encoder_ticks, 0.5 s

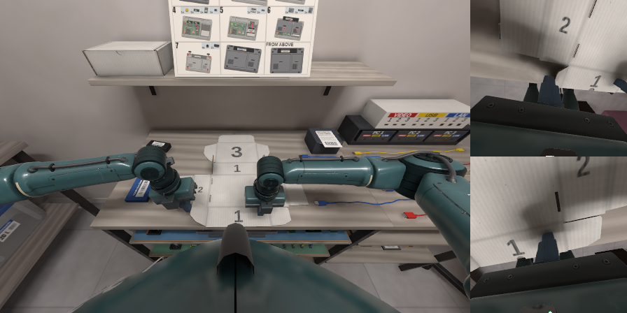R joints 70 32 -95 115 68 -84 84, 350 -84 815, 0 -1 -100, 2 -100 1, 0. L joints 70 53 -89 125 75 -74 73, 344 149 853, 0 -19 -98, 2 -98 19, 0. Torso joints 384. Base. Head 0 45. Camera 109 1 1314, 71 0 -71, 0 -100 0
2841,2414,973,3358,2817,1090,3003,0,2850,2655,1032,3473,2905,1201,2881,0,384,0,0,2048,2049,2559

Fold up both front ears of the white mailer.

2836,2411,970,3352,2812,1098,3001,0,2875,2409,995,3384,2866,1065,3045,0,383,0,0,2048,2050,2559
